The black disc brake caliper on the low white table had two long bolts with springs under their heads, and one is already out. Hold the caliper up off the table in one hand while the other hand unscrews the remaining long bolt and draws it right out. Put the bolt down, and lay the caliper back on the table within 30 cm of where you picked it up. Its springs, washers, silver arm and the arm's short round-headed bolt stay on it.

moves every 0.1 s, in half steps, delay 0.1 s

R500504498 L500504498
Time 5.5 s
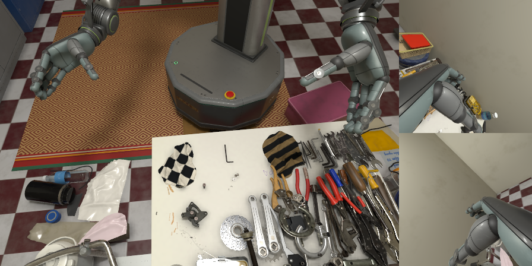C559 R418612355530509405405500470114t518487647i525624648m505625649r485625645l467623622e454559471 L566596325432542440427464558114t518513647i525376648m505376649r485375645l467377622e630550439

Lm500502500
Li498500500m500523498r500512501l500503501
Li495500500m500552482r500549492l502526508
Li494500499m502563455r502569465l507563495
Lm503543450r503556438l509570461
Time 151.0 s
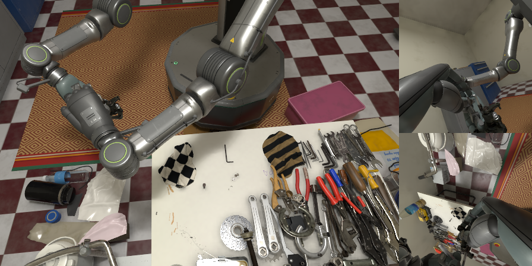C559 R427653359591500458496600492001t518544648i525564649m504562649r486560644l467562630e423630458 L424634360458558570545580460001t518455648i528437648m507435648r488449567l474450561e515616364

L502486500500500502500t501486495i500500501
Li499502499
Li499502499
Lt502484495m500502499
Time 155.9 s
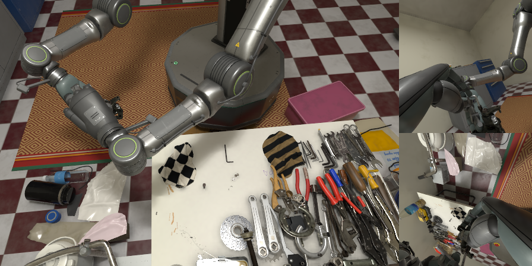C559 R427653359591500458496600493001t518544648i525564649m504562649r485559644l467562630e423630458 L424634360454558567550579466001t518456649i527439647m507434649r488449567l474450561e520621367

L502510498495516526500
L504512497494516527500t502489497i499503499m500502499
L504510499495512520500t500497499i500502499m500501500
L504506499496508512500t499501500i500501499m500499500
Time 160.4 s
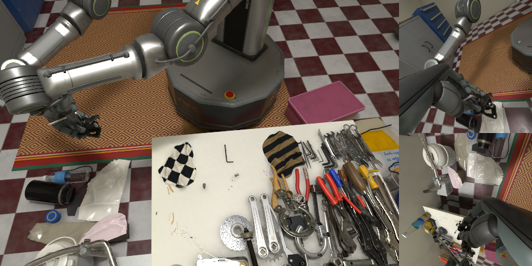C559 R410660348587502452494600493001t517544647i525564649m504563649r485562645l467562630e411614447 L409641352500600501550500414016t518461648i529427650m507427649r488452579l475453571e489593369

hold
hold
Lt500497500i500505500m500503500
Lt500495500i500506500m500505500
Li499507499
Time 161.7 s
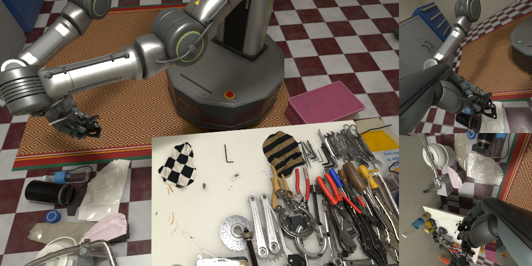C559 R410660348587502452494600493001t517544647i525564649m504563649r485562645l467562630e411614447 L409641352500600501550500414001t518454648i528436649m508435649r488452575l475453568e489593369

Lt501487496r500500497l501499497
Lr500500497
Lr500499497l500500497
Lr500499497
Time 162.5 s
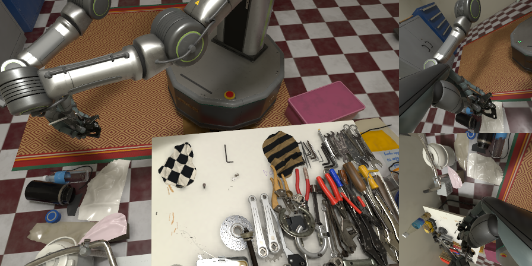C559 R410660348587502452494600493001t517544647i525564649m504563649r485562645l467562630e411614447 L409641352500600501550500414000t518454648i528436649m507435648r489451569l475451562e489593369

L502498502
L500498500503506496500r500498499l500499499
L498498500503504496500
L502496500498496502500
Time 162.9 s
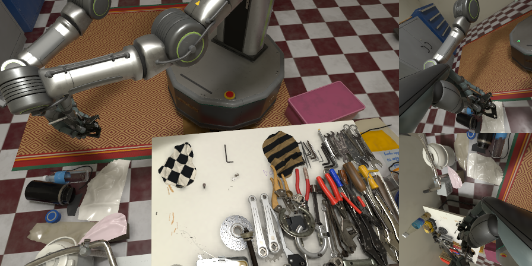C559 R410660348587502452494600493001t517544647i525564649m504563649r485562645l467562630e411614447 L409641352500600500549500413000t518454648i528436649m507435648r488449567l474450561e489593369

Rt501534484 L506496501497490506500
L504496501500498502500
L498496500505506495500
L498496500503506494500
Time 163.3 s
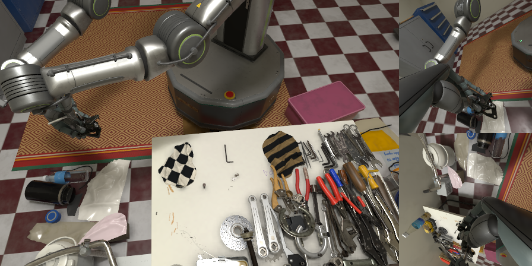C559 R410660348587502452494600493001t517544647i525564649m504563649r485562645l467562630e411614447 L410640352499600500550500414000t518454648i528436649m507435648r488449567l474450561e490595369

L502492500498498502500
L506490501497494504500
L504490501500498500500
L502492500503500496500
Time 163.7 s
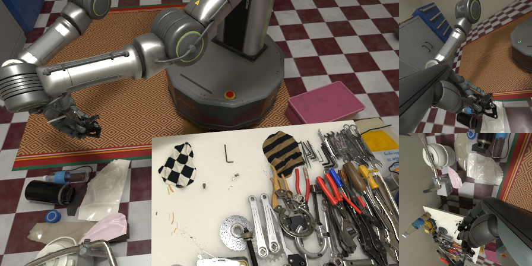C559 R410660348587502452494600493001t517544647i525564649m504563649r485562645l467562630e411614447 L409639352500600500550500414000t518454648i528436649m507435648r488449567l474450561e489593369

hold
hold
hold
hold
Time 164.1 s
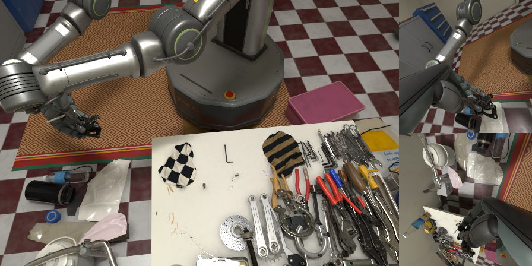C559 R410660348587502452494600493001t517544647i525564649m504563649r485562645l467562630e411614447 L409638352502600501550500413000t518454648i528436649m507435648r488449567l474450561e488591368

hold
L502482500
L504464499
L515458492500494500500
L530464484498488500500
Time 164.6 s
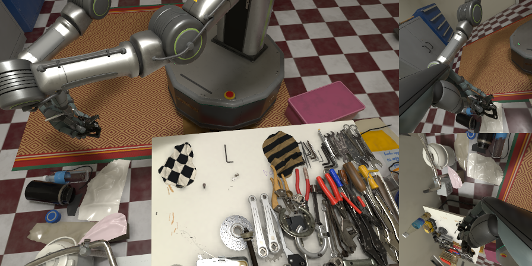C559 R410660348587502452494600493001t517544647i525564649m504563649r485562645l467562630e411614447 L410635352502600501550500413000t518454648i528436649m507435648r488449567l474450561e489590368

L550480472498480500500
L565492464498472500500
L581506454498466498500
L594518448498460498500
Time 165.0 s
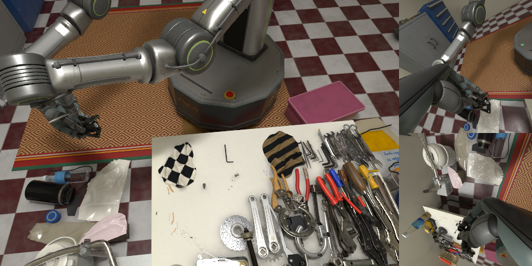C559 R410660348587502452494600493001t517544647i525564649m504563649r485562645l467562630e411614447 L417631347501600500559499420000t518454648i528436649m507435648r488449567l474450561e494597366

L605528441496454497500
L613534438496452497500
L617538441497452496500
L620540445497454496500
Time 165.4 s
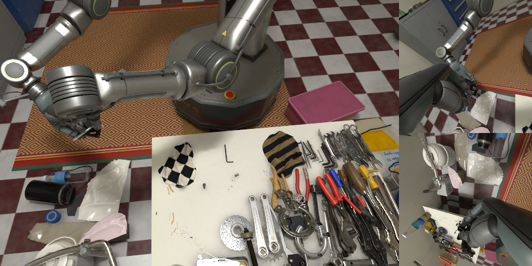C559 R410660349587502452494600493001t517544647i525564649m504563649r485562645l467562630e411614447 L435636337503600498579497439000t518454648i528436649m507435648r488449567l474450561e513614363

L623542452497456494500
L628542461497458492500
L633542469497462490500
R502498498500502500500 L636544478497464490500
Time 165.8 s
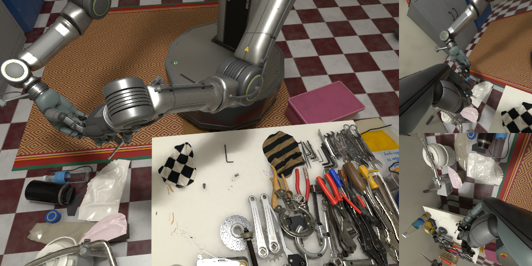C559 R410660349587502452494600493001t517544647i525564649m504563649r485562645l467562630e411614447 L455642330507600498591493459000t518454648i528436649m507435648r488449567l474450561e531624363

R504492488500508500500 L639544484498466488500
R507486475500514500500 L640546490498468488500
R511480465500518500500 L642546493498470486500
R513478461500520500500 L642546495498472486500
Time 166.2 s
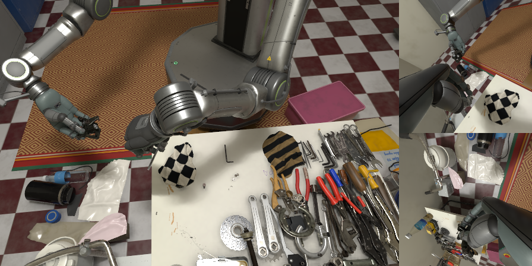C559 R410658345585502447494600493001t517544647i525564649m504563649r485562645l467562630e413615448 L477649328513599498596487477000t518454648i528436649m507435648r488449567l474450561e551632365

R513478459500522500500 L644546495500472486500
R513478459500522500500 L642546495500470486500
R514476457500522500500 L644546495500470486500
R513476459500522500500 L644546495498470486500
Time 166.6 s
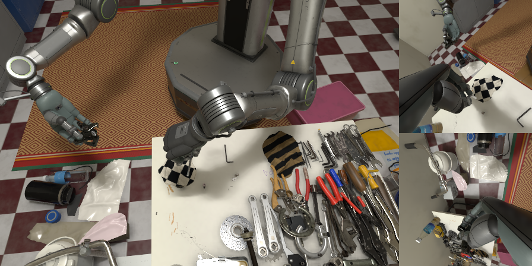C559 R412655339579502439493600494001t517544647i525564649m504563649r485562645l467562630e416618448 L496655327520598500598480490000t518454648i528436649m507435648r488449567l474450561e566635366

R515478460500522500500 L643546499498472486500
R515478460500524500500 L641544503498474486500
R516478458500524500500t502534484m501491495r501494497 L640542513500476486500i498508497m500505498r500500499
R514476457500522500500 L636540522500478484500
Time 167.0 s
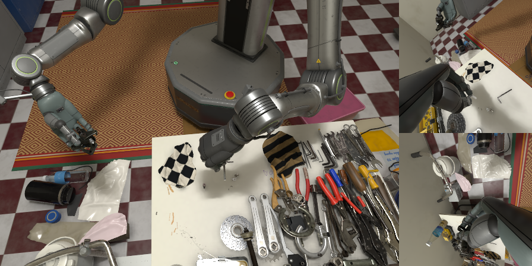C559 R414651332570502428492600495001t517544647i525564649m504563649r485562645l467562630e421620447 L522662328528596503596472507000t518454648i528436649m507435649r488449567l474450560e593635371

R514476457500522500500 L634536536502480484500
R514476457500522500500 L633534546502484484500
R514476457500522500500 L632532558502486484500
R516478458500522500500 L628530566504488484500
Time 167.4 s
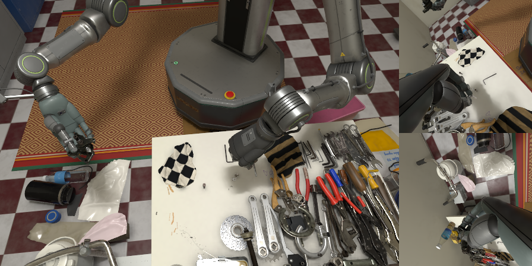C559 R415647325561503421491600497001t517544647i525564649m504563649r485561644l467562630e425621445 L543668334535593506592464516000t518454648i528437649m507435649r488449566l474450560e613632378

R514476457500522500500 L628528571504490484500
R513478459500522500500 L627526573504492484500
R512484471 L625526575504492484500
R506492483500510500500 L625528575504492484500
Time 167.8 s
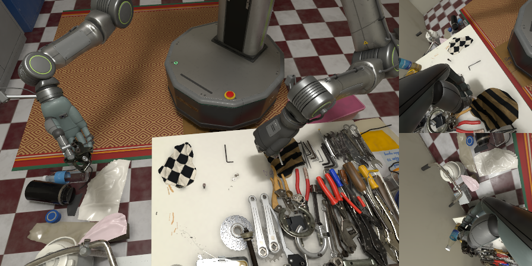C559 R417644319552503415491600497001t517544647i525564649m504563649r485561644l467562630e429620442 L561671344542590510588457520000t518454648i528437649m507435649r488449566l474450560e627627386

L625528575504492484500
L625528575504492484500
L621530573506492485500
L618532570506492487500
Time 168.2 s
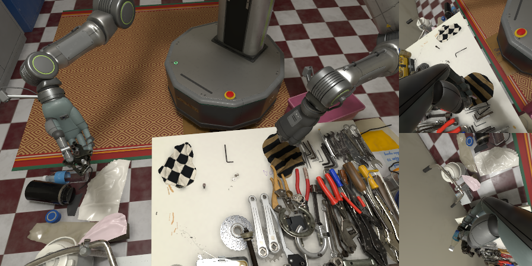C559 R417643317550503413491600498001t517544647i525564649m504563649r485561644l467562630e430620441 L580675356548587513583450523000t518454648i528437649m507435649r488449566l474450560e645618397

L608536565504492488500
L601540560504492488500
L584548550
L567556539
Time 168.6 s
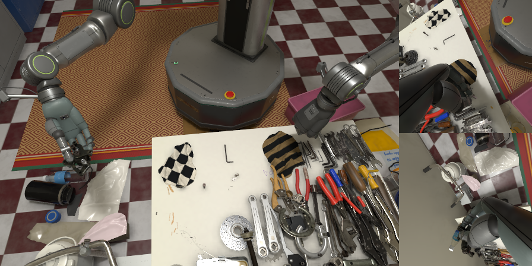C559 R417643317550503413491600498001t517544647i525564649m504563649r485561644l467562630e430620442 L599681368554583518579444525000t518454648i528437649m507435649r488449566l474450560e658606409

L552562531
L541562526500500498500
L528548518
hold
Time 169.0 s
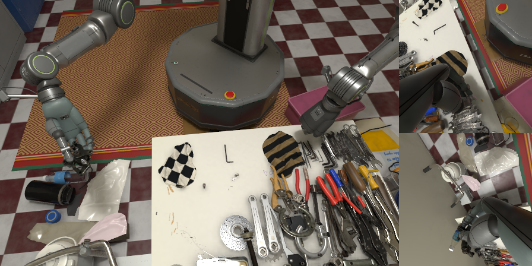C559 R417643317550503413491600498001t517544647i525564649m504563649r485561644l467562630e430620442 L606689372554582518578443525000t518454648i528437649m507435649r488449566l474450560e659608418

Lt503487495
hold
hold
hold
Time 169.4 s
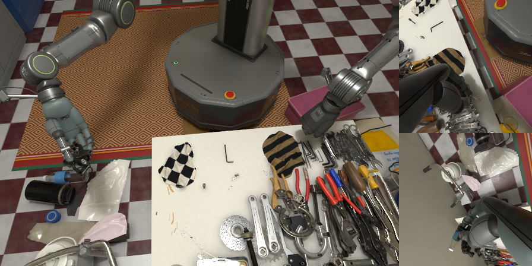C559 R417643317550503413491600498001t517544647i525564649m504563649r485561644l467562630e430620442 L607691373555582518578442525000t518454647i528437649m507435649r488449566l474450560e659608419

hold
hold
R498506498 L498506498
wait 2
L498504498
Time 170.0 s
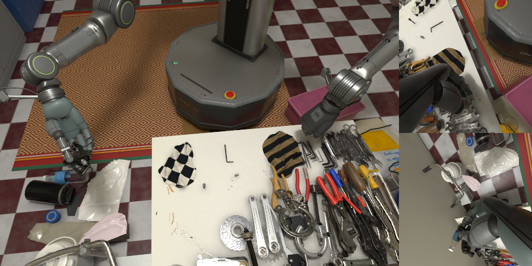C559 R417643317550503413491600498001t517544647i525564649m504563649r485561644l467562630e430620441 L607691373555582518578442525000t518454647i528437649m507435649r488449566l474450560e659609419

hold
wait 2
L502520500t502488496
L502534500t502490497i498507498
L502542500i498506498m500505498
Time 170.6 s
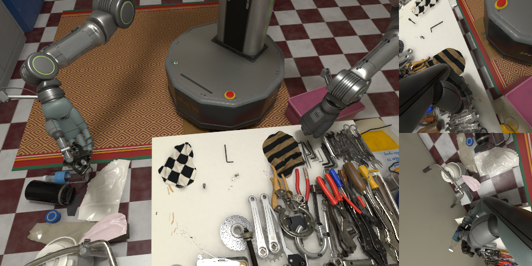C559 R417644317550503413491600498001t517544647i525564649m504563649r485561644l467562630e430620441 L607691373555582518578442525000t518454647i528437649m507435649r488449566l474450560e658609419

L500540500t502491498
L500530498498500502500i499506498
L498524498t502491497i499505498m500503498
L496516497500500502500
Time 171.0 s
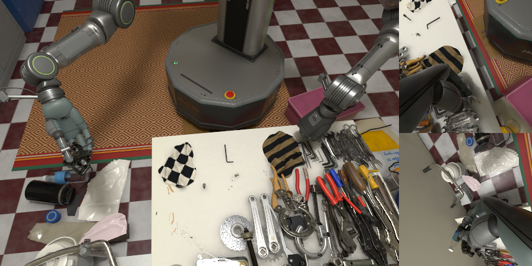C559 R417644317550503413491600498001t517544647i525564649m504563649r485561644l467562630e430620441 L607697373555582518578442525001t518455648i528437649m508435649r488449566l474450560e655614422

L494514497504500503500
L495512495506500503500
L495512495505500507500t501492498
L494510497503500510500
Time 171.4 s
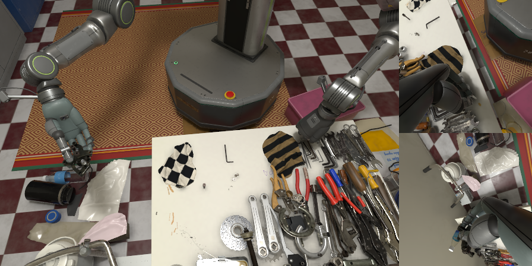C559 R417644317550503413491600498001t517544647i525564649m504563649r485561644l467562630e430620441 L606699372553582519579443525001t518454648i528436649m508435649r488449566l474450560e654615422

L496508497502500516500
L498508498499498520500
L501506496499498524500
L500506498498498530500
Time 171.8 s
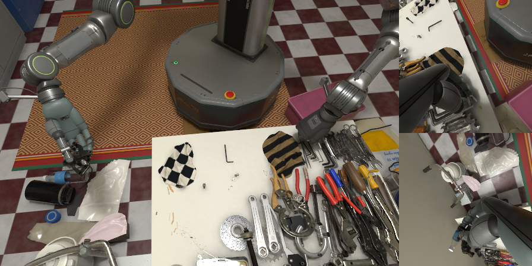C559 R417644317550503413491600498001t517544647i525564649m504563649r485561644l467562630e430620441 L605700372548586520582448524001t518454648i528437649m508434649r488449566l474450560e656613421

L502506498496498534500
L504506501495496536500
L504506499495496536500
L504504499496496528500t500496499i500502500
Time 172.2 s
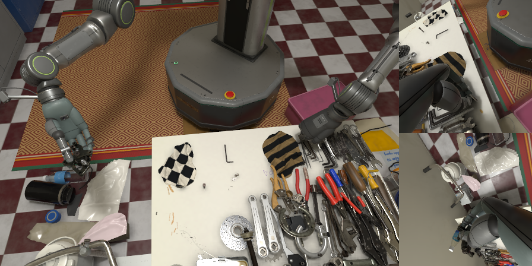C559 R417644317550503413491600498001t517544647i525564649m504563649r485561644l467562630e430620441 L605701372533593519589463526000t519451647i527439648m508437648r488449566l474450560e660607422

hold
L502504498t500496498i500503499
Lt500495498m500502500
hold
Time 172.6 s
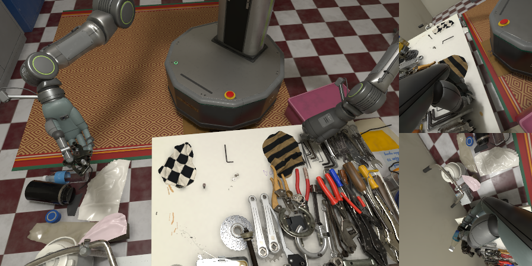C559 R417643317550503413491600498001t517544647i525564649m504563649r485561644l467562630e430620441 L605701372521596518593474528000t518450647i528439649m508437647r488449566l474450560e663603423

hold
hold
hold
L500504500498500502500t500497499i499501499m499500500r500500501l500500501
L500502500495500505500t500499500i500499500m500498501r500502505l501502504
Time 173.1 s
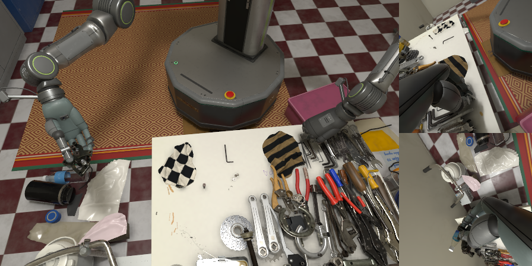C559 R417644317550503413491600498001t517544647i525564649m504563649r485561644l467562630e430620441 L605701372521596518593475528000t518450647i528439649m508438648r488449566l474450560e663603423

L498502500495500509500t500506501i500493501m500493501r500503510l501503508
L498502500492498511500t500505501i500495501m500496501r500501507l501502508
L498504500492498513500t500507501i500493501m500494501r500500503l500501505
L498504500492498513500t500503501i500498500m500498501r500500502
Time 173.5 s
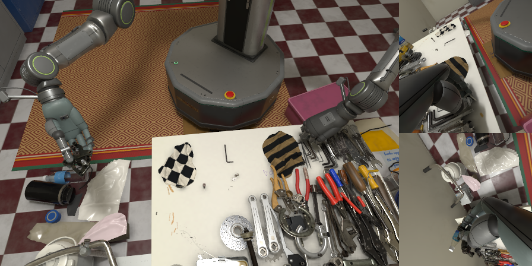C559 R417643317550503413491600498001t517544647i525564649m504563649r485561644l467562630e430620441 L604701372516598514594481529006t518456648i528432650m507432649r488451575l474453569e664601425

L498504500492500515500t500505500i500496500m500496500r500500502l500500502
L498504502490498515500t500501500i500499500m500499500r500500502
L500504502490498515500t500504500i500496500m500496500r500501502l501500501
L498502502490498515500t500506500i500494500m500494500
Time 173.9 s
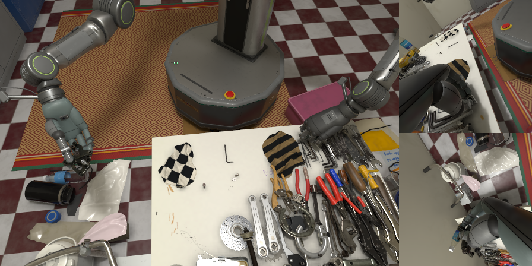C559 R417643317550503413491600498001t517544647i525564649m504563649r485561644l467562630e430620441 L603701372508599509595490531013t518459648i528429650m507429649r488452578l474453571e665600428

L498494500t500508500i500493500m500492500r500500501
L496486499i500495500m500495500
L498468500
L496450497
